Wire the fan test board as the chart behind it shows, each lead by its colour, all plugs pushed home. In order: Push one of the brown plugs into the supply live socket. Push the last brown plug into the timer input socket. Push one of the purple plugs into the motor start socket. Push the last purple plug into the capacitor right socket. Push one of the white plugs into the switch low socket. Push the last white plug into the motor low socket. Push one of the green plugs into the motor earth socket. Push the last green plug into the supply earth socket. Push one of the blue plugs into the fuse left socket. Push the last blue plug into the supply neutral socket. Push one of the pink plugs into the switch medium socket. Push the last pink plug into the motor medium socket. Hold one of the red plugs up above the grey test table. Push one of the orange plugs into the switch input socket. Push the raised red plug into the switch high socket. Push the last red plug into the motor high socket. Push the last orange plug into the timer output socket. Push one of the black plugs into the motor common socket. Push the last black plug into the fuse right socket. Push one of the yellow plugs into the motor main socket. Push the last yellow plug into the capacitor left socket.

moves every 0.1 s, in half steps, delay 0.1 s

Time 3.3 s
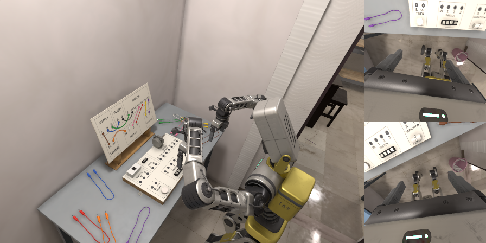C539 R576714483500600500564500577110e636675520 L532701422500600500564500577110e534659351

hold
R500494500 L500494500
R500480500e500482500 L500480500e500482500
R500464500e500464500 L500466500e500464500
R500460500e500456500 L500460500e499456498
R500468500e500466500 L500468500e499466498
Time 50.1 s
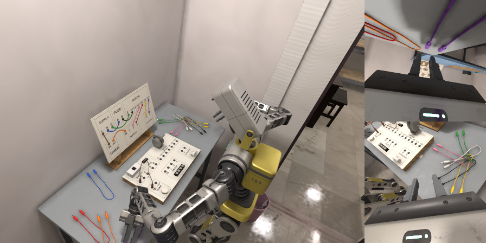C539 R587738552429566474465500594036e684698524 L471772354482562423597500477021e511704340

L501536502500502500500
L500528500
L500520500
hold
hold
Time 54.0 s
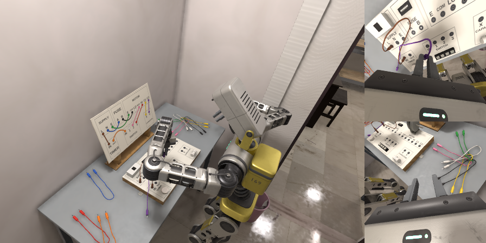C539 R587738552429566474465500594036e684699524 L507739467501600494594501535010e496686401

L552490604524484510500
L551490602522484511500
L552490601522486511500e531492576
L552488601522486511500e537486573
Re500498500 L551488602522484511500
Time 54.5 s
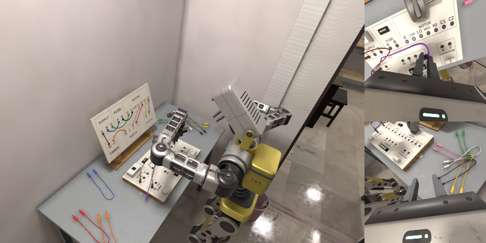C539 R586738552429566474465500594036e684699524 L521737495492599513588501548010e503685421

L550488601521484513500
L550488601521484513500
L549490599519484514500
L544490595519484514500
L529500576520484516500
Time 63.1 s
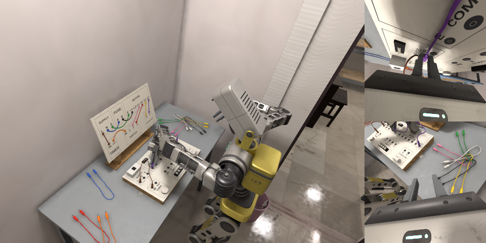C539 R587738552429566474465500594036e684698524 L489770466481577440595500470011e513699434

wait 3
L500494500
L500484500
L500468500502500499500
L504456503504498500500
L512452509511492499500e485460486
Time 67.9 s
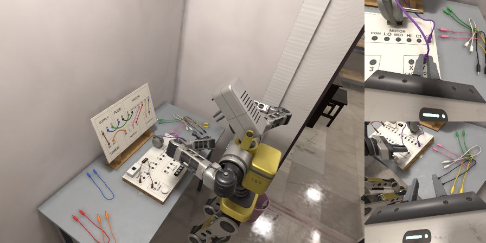C539 R587738552429566474465500594036e684698524 L538764510441562552566500575011e519702439

L500510500
L500510500e501514497
L502514499e501526493
L502518499e500528491
L502522499
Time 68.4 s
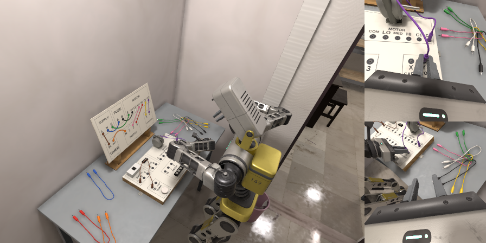C539 R587738552429566474465500594036e684698524 L538766510440561552566500575011e519707438

L501522497
L501522497
L502522499
hold
L502516499
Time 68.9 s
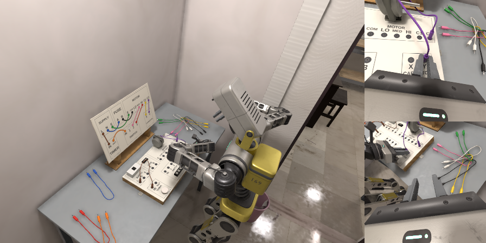C539 R587738552429566474465500594036e684698524 L538768510440560553566500575011e519708438

hold
hold
R496504505500504496500 L502508499
R491506508501510490500 L502500499495500496510
R479510512505518481500 L502498499498500497507
R473514517508526473500 L502496499499500498500
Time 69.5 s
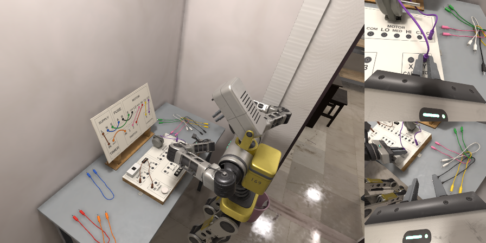C539 R584739554434573482474501597036e683696526 L538768510441561552566500575018e519708438

R466518521506534462500 L501490497
R461522524505540456500 L503482496
R459522525504542454500 L504468495
R461522524500544454500 L506450494500500500518
R461520524497544454500 L508430493500502500500e488460500
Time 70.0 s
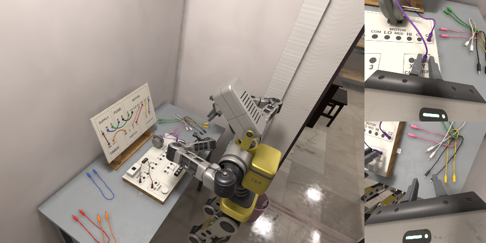C539 R575744559462592501507502600036e666689543 L539761509441562552566500575018e518705438

R461518520492544454500 L507418492500504500500e485448497
R461518517488544454500 L498418485499508498500
R461518517486544455500 L488428475499510498500
R461516513483542457500 L470446459500512500500
R460516511479542459500e376496517 L453466444498512501500e444466428
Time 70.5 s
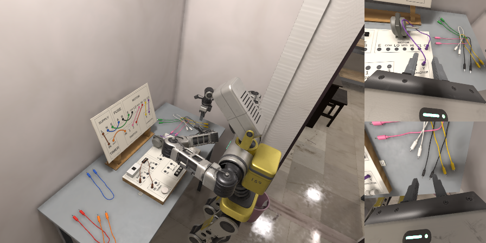C539 R563750564507600494549502587036e634690556 L536741501446562557572500569036e509693431

R459514509476542461500 L437484432498512501500e437468405
R458512510474542462500 L427494427499514498500e441476382
R461520508472538467500 L426498422499514498500e446478367
R464528509476534474500 L427500419500514500500e460478360
R474544508483526482500 L429500418500512500500
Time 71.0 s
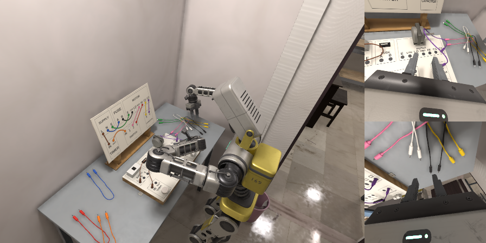C539 R554754566528590467575501567036e602692554 L519739483453563562580500560036e495686400

R484558504489516488500 L429500418497512499500
R492564502494508494500 L432498416497514499500
R498560501 L439498412499514498500
R501544502 L445498410500512500500
R501528502 L448500408498512501500
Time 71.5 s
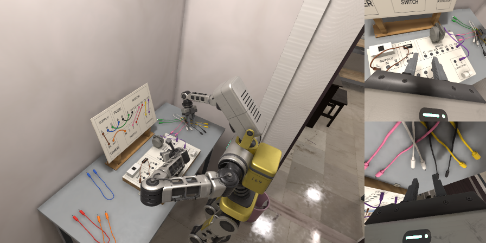C539 R552769567531586460580500561036e591701548 L502739460462564567587500550036e499684358

R499514503 L454500402497514499500
L464498399499514498500
L470498402499512498500e601526386
R500500500 L475498406498512501500
L481498405498512501500
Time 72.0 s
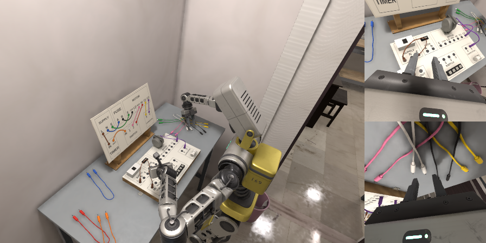C539 R551771567531586460579500561036e591703548 L493739434470565570592500539036e523688326

L485498400498512501500e607536433
L489502391497514499500
L491502386497514499500
L494498384500516500500
L500498381498516501500e589530482
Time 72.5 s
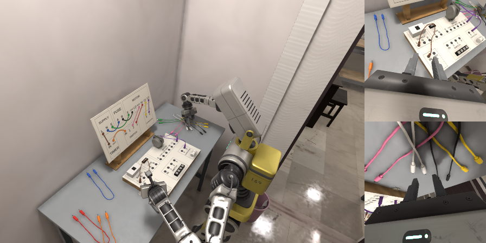C539 R551770567531586460579500561036e591703548 L490738405478565573596500529036e551697313

L504498385497514499500e577534491
L508500397497512499500
L506502421497510499500
L499502450497508499500
L495500475
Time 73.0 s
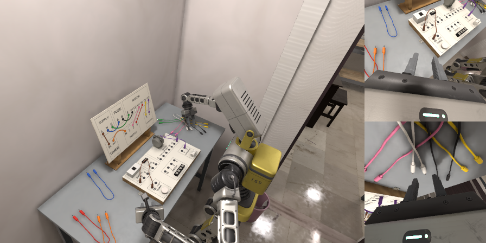C539 R551770567531586460579500561036e591703548 L491738382485566574598500519036e565702312

L495500491
hold
hold
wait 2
R501510502500500500485
R504522503500498500500
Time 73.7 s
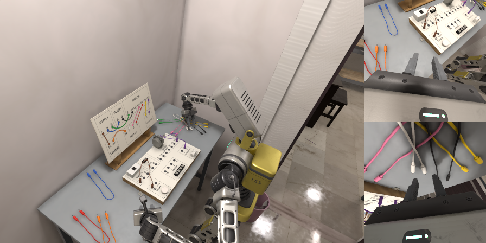C539 R551770567531586460579500561036e591703548 L490738381486566574598500519036e564702312

R504534503
R504536503501498502500
R503530501
R500518500500500500479
R496508497
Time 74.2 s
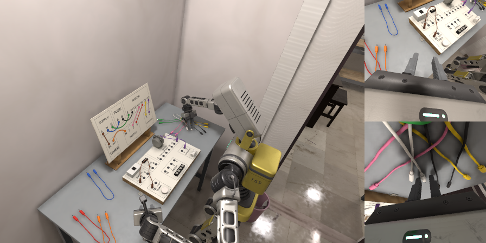C539 R552778567531587460579500562011e588707546 L490738381486566573598500519036e564702312

R495506496
hold
hold
hold
R497496499
R500482500
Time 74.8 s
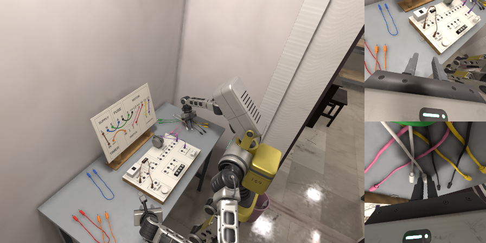C539 R552778567531587461579500562011e588707545 L490738381486566573598500519036e564702312

R504464503501500502500
R502450503
R497438506505498504500
R491430509508494507500
R486424517514490513500e532448521
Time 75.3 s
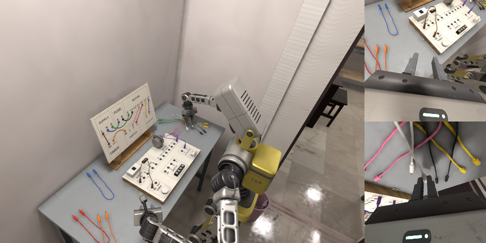C539 R551764568529589465577500563011e595699551 L490738381486566573598500519036e564702312

R483422523519488517500
R481420527521486520500
R477420529522484522500
R474420528523484524500
R474418528523484524500
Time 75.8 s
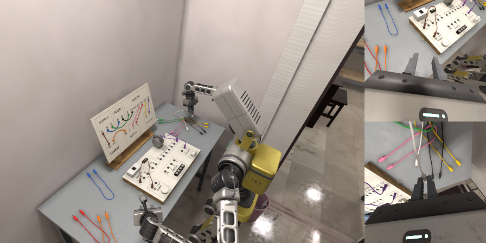C539 R546745575516597483569501572011e604687555 L490738381486566573598500519036e564703312

R477418529523484524500
R476418527521486525500e529464502
R474418528519486526500
R474416526519484526500
R474418526520484528500
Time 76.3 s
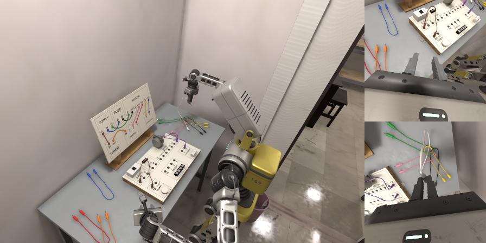C539 R540723582494600503558501581011e610679555 L490738381486566573598500519036e564703312

R475416525518484529500
R475414525516484528500
R474414526516484528500
R473414525517484530500e514478497
R474414524515486531500
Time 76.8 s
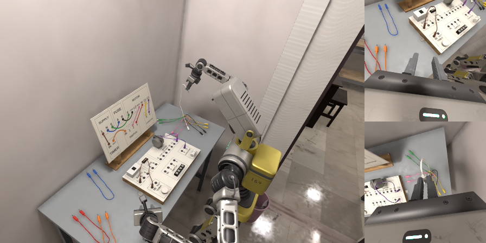C539 R533701589467593516545501589011e614674555 L490738381486566573598500519036e564703312

R474414524513486532500
R474416524512484530500
R477422520511486528500
R479432516511488524500
R486452512507492517500
